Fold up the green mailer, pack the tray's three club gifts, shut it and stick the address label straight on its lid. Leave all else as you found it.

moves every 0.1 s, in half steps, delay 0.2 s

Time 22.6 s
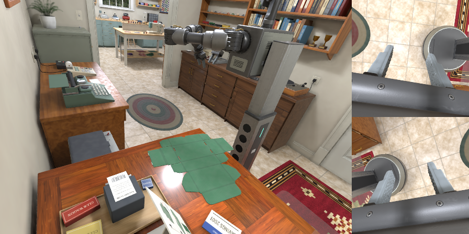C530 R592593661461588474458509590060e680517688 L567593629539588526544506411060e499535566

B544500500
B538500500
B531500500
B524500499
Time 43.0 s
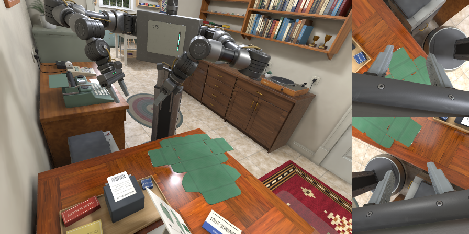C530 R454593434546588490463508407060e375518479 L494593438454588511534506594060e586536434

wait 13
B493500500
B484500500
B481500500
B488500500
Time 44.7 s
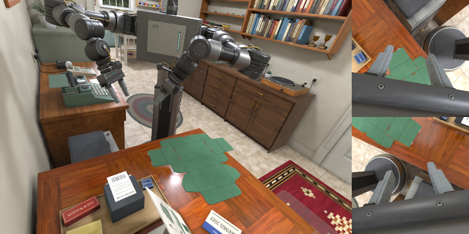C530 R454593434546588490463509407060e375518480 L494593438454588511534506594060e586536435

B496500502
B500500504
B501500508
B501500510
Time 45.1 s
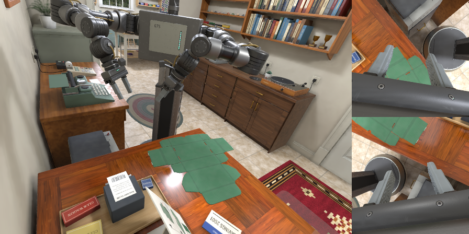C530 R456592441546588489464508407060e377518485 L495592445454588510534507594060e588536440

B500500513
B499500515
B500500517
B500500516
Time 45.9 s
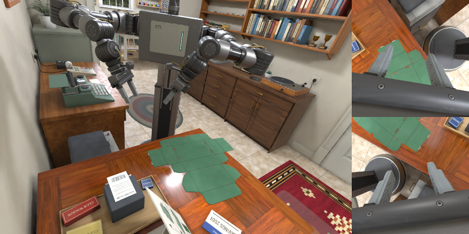C530 R465593436546588494471509405060e383518476 L504593443453588507527506596060e596536447

B500500509
B500500507
hold
hold
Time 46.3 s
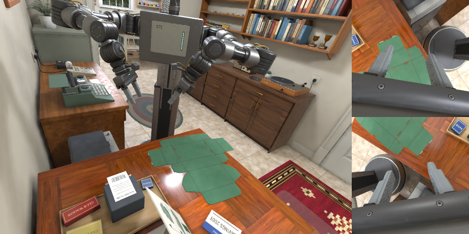C530 R470592435547588495474508404060e387518471 L509593444453588505523506597060e601536451

hold
hold
hold
hold
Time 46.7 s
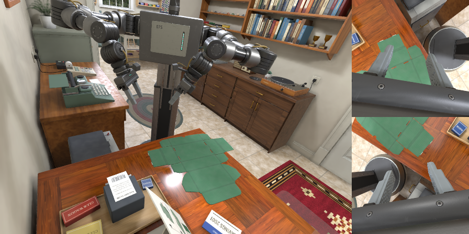C530 R471592435547588496475508404060e387518471 L509593444453588505522506597060e601536451

hold
hold
hold
hold
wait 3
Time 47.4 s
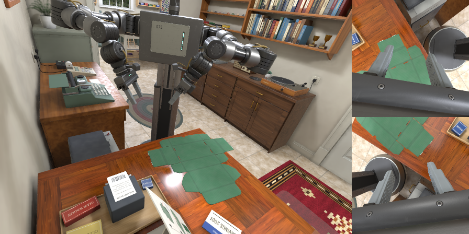C530 R471593435547588495475508404060e387518471 L509593444453588505522506597060e601536451

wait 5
B499500498
B494500488
B485500471
R496498505 L496498505 B476501453
B470502441
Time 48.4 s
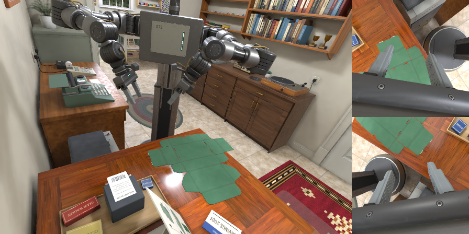C530 R467593438546588494471509405060e384518478 L506593445453588507526506596060e597536450

B468502439
B470501445
R504500498 B476501456
B486500472
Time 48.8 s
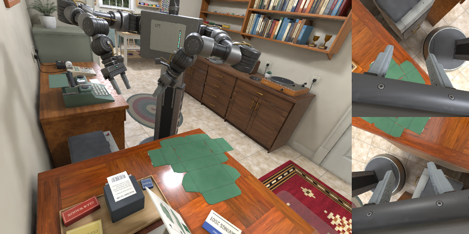C530 R449592458545588486457508410060e375518504 L488592459455588514541506591060e583536448

R505502493
R503504492 L501502493
L502502495
hold
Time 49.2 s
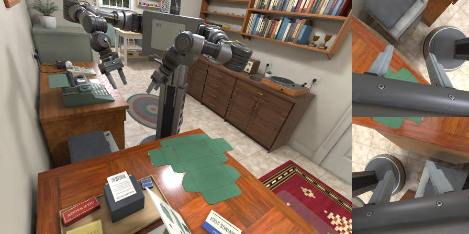C530 R443592466544588483451508413060e371518522 L483593465456588517547506588060e573536448

hold
hold
hold
hold
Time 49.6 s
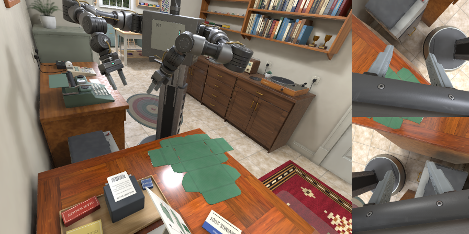C530 R444592466544588484451508413060e372518522 L483592465456588517546507588060e574536448

hold
hold
hold
B500500507
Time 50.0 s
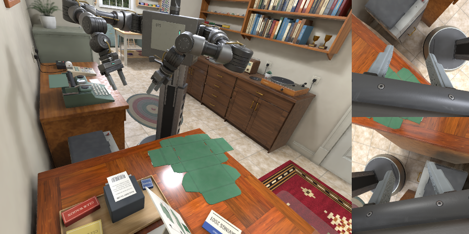C530 R443593466544588484451508413060e372518522 L483593464456588517546506588060e574536448

B500500523
R504500498 B500500541
L508500498 B500500555
B500500562
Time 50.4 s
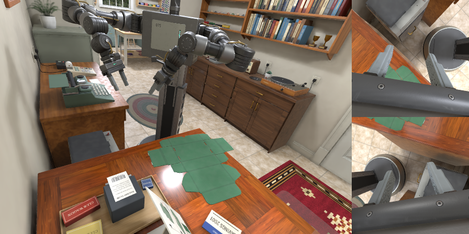C530 R448593464545588485455508411060e373518518 L487593464456588515543506590060e577536450

B500500564
B500500558
B500500546
L496500500 B500500528
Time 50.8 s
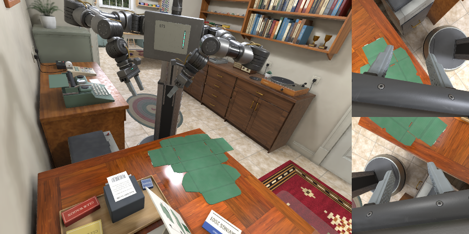C530 R474593454546588495473508404060e390518491 L513593462453588506524506597060e604536468

L496500500 B502500511
R496500500 L494500501 B511500501
B526500499
B540500500
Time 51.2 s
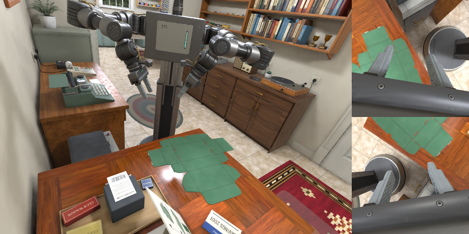C530 R480592452547588497478508403060e395518484 L518592462453588503519507598060e609536472

B549500500
B553500501
B551500501
B542500500
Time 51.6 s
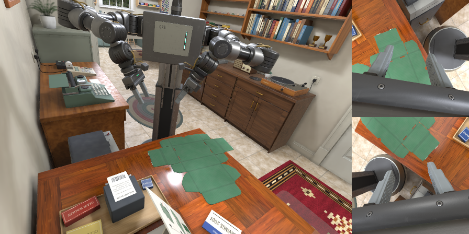C530 R478593435547588497478508403060e393518471 L516593445453588503519506598060e608536458

B528500500
hold
B502500507
B500500519
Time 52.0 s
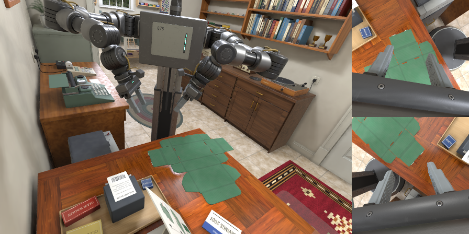C530 R477593418547588498478509403060e392518452 L515593428453588504519506598060e607536440

B500500534
L504502495 B500500547
B500500558
R504500500 L506500499 B500500567
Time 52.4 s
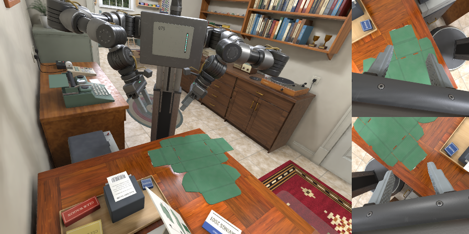C530 R486592418547588500485508401060e397518446 L523592431453588500512507599060e612536445

R505498504 B500500573
B500500575
B499500575
B500500572
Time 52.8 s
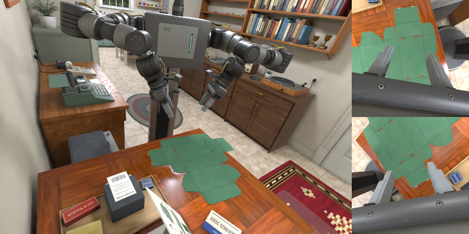C530 R517592417546588511508508401060e426518423 L550593438454588489489506599060e635536475

B500500567
B500500558
L498500501 B500500547
R496498500 B500500534
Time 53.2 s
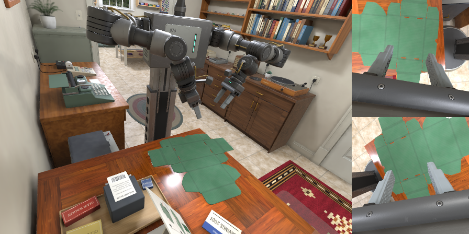C530 R540593421543588519525509404060e446518413 L569593448457588481472506596060e644536497

B500500520
L496500497
R495500498 L495500496
L496500497
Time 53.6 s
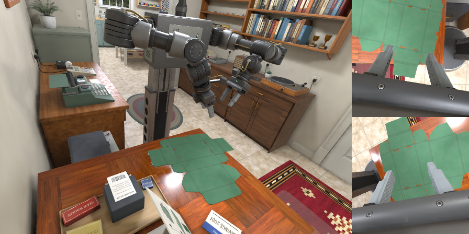C530 R551593425541588523534508406060e461518407 L578593455458588477463506593060e649536512

hold
hold
R506544499498500496500 L480536508500500500509
R511588494497498495500 L457574513501500502517
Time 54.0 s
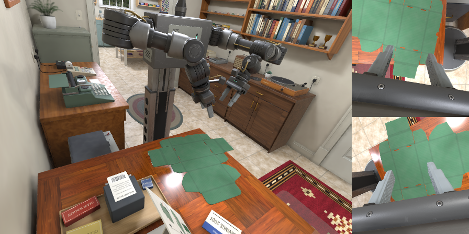C530 R550593425541588523534508406060e461518407 L577593454459588478463506593060e649536512

R511612490497498495500 L448592516
R514610488494498494500e517570502 L448590514499500503508
R514610493494500494500e514572506 L449588518499498503500
R513606495494500494500e514574509 L450588522501498502509
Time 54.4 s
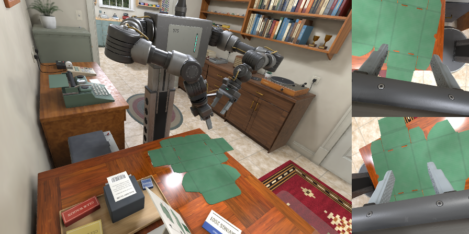C530 R552613423544587521535505407060e463533407 L567610457457588478464506593085e645549510

R512608496494498494500e511578512 L449588520501500502500
R514608493494498492500e513576516 L448588516499500503508
R513612491495500491500e517574518 L448590516
R511602492496500493500 L450590517501498502508
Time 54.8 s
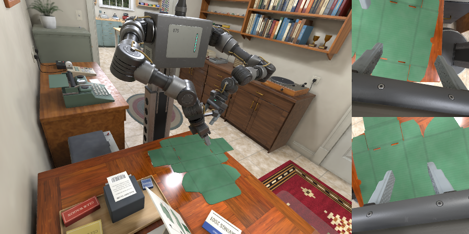C530 R555636422548586519537500407060e466548409 L556629461456587478463505593102e638564509

R507562496 L451588519
R502522499 L454582520499500503500
R500502500497500499500 L470550511
L489518506
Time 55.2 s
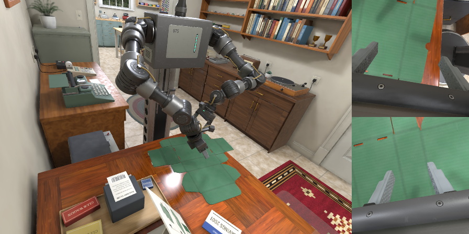C530 R557650421550585517537497407060e469558412 L546647465455587478462504593110e630579511

hold
hold
hold
R500498500
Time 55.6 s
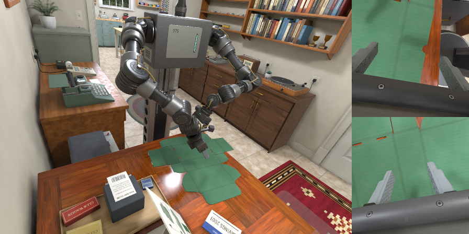C530 R557650421550585517537497407060e469558412 L545650465455586478463504593110e629581512

R499496498
L500500500
R499498498
hold
hold
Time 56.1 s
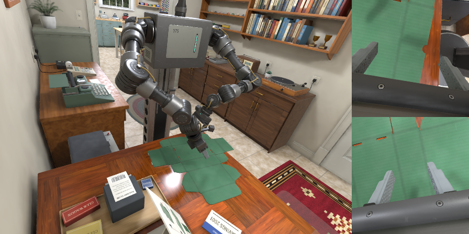C530 R557650421550585517537497407060e469557412 L545650465455586478462504593110e629581512

hold
R501524502500500500475 L500536496e490512503
R501550502500500500460 L499570494
R499562503500500500460 L502568495
R500556500500500500460 L502544495
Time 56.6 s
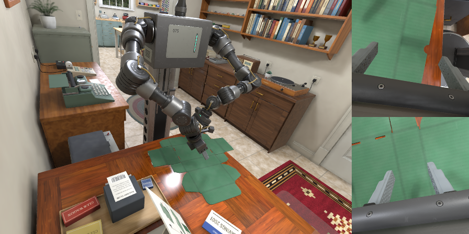C530 R557655421550585517537497407052e470561414 L545657465455586478462504593110e627584513

R501542502 L502526495500498500500
R501528502 L502518499
R500518500 L501512497
R498518501 L503508494
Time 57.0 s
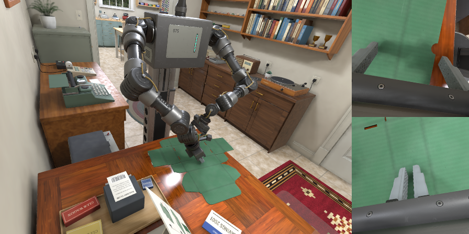C530 R557664421550585517537497407012e473567417 L545664464455586478462503592110e625587515

R498514501 L503504489
L504502486
L505502488
hold
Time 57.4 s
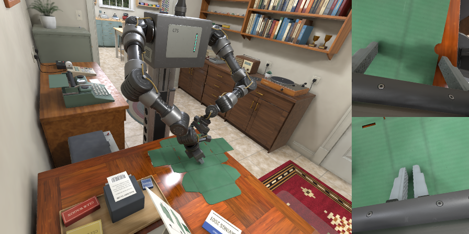C530 R557665421551585517537496407011e473568417 L545665463455586478462503592110e625587514

hold
R498516501 L503494494
L503488494
L503480492
L504474491
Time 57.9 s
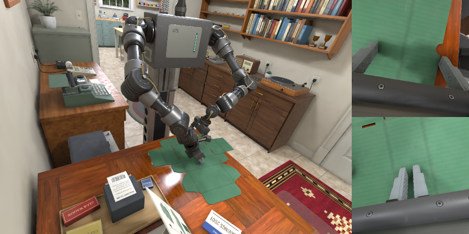C530 R557665421551584517537496407011e473568417 L545664462455586479462503593110e625587514

L505462488
L506448486
L510430477
L514416467e519444467
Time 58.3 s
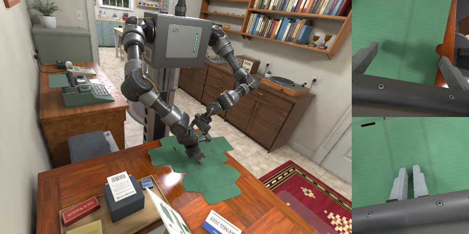C530 R557665421551584517537496407011e473568417 L546658462455587479462503593110e627583512

R498516501 L520412456
L524412447
L527418436
L529426430
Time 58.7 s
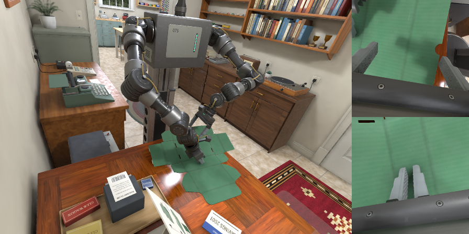C530 R557665421551584517537496407011e473568417 L548640456454587479462502593110e630571504

L530438428
L525456437
L509490475
L493522517
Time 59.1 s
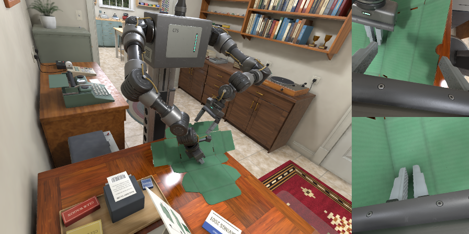C530 R557665421551584517537496407011e473568417 L553627445454587480463502593110e630562499

L482548543
L479560550
L480570547
L481574542e495548530
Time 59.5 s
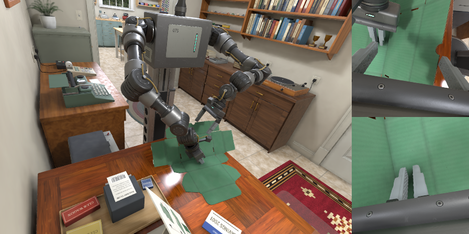C530 R557665421551584517537496407011e473568417 L552628447454586479462502593110e630564500

L486572533
L490566523
L492556515
L495542512497500499494
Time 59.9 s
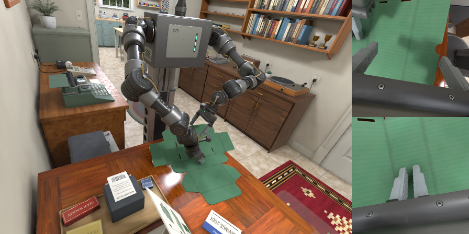C530 R557665421551584517537496407011e473568417 L547644458454586479462503593110e629577508

L494516519496498497500
L492494531494496494470
L493486547488496490500
L496486552482494487460
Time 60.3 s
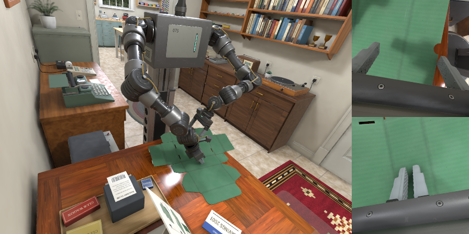C530 R557665421551584517537496407011e473568417 L546650461455587478462504592104e628580510

L498486553478492484500
L500488552475492484460
L502494551475492486500
L502500551475490491471
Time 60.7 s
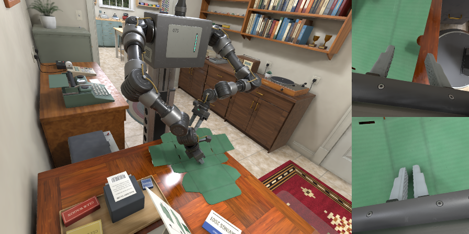C530 R557665421551584517537496407011e473568417 L545647473466586463459521589043e631585519

L508512537478492498500
L516522521482492505500
L524526508481494508500e488544644
L525526505480494508500e480536628
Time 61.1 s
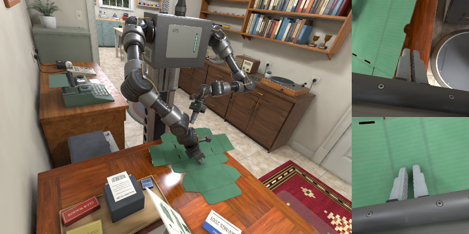C530 R557665421551584517537497407011e473568417 L545647482472581449455536582005e632594537

L522526504480494508500e480524603
L521530498481494508495e482514573
L517538482481494508500e482510539
L512542467484494508500e482514509
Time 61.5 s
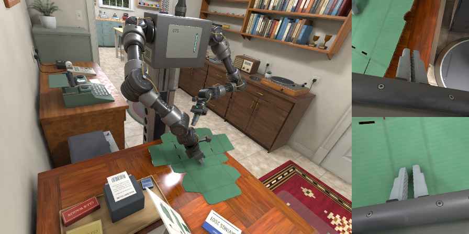C530 R557665421551584517537496407011e473568417 L550653485470572437449543574004e629602565

L501536454
L495524455
L497512472
hold
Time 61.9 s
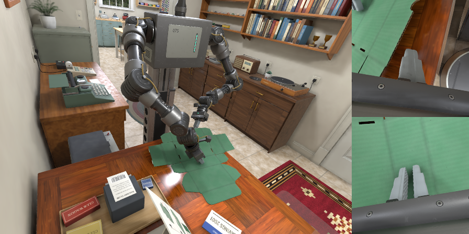C530 R557665421551584517537496407011e473568417 L551661478469565431445547569000e625605563

hold
hold
hold
L501502497
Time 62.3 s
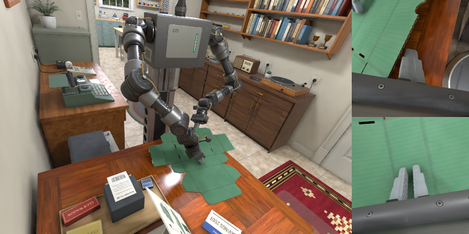C530 R557665421551584517537496407011e473568417 L551662476469565431445547569000e625605563

hold
L501502497
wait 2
R496486514500500504521
R490458528497500508528e495464482
R487452552496500514500
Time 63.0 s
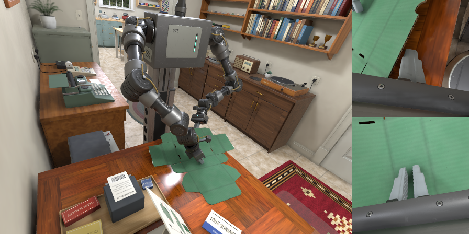C530 R557665421550585517537497407011e473568417 L551662476469565431445547569000e625605563

R477474576497498520528
R480502569498498517500
R488520545499500512500
R493534522
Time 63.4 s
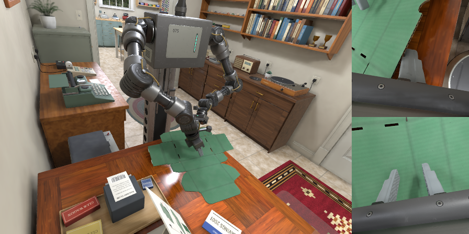C530 R553658434540590515538499407042e473562415 L551662476469565431445547569000e625605563

R498536505
R498536501
R497536499498498501500 L501496497
R497528499 L505484488
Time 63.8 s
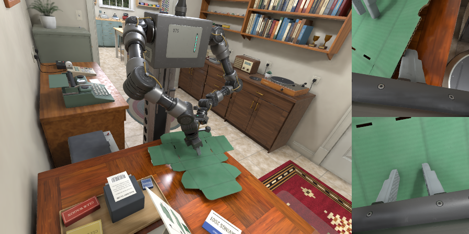C530 R553664437538591516537501407041e475566417 L551662476469565431445547569000e625605563

L509472482
L512462471
L516460462
L520466453
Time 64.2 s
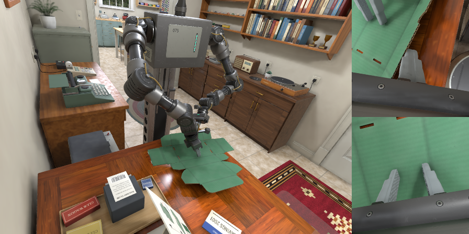C530 R553665437538591516538500407042e476567417 L552659474469565431445547569000e626604561

L521476450
L522488448
L524498447
R496518500 L522508452e505490466
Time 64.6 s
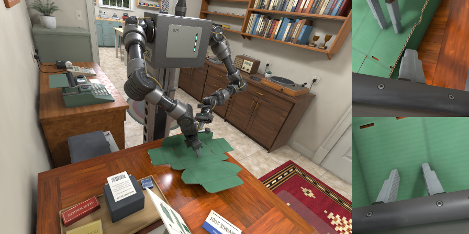C530 R553665437538591516538500407042e476567417 L555653465469565431445547569000e629601554

L518514461
L513512473
hold
L500494504
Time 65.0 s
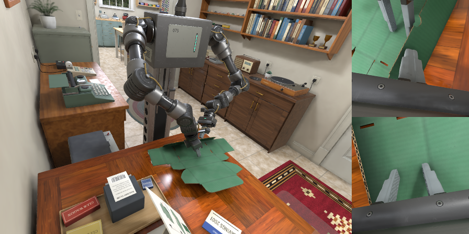C530 R553665437538591515537500407042e475567417 L559655457468565431445546570000e630599547

L492488523
L485490540
L481498546
L480510549
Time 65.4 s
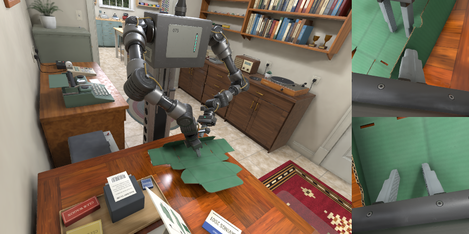C530 R553665437539591515537500407041e475567417 L557652461469565431445547569000e630599550

L482514548
L497494547
R495512503 L518468547
R493484504e501482493 L540442538e552454529
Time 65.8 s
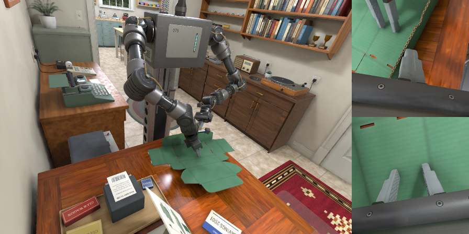C530 R553665437539591515537500407041e475567417 L554652471469565431445547569000e629601559

R489456510500498504509e498464483 L555428518499502498500e566436510
R481452528497500508500e499464485 L570436490500506496500
R466470547495500512500e505478493 L582458466500508491500
R474488536496500509500 L589480446499510489500
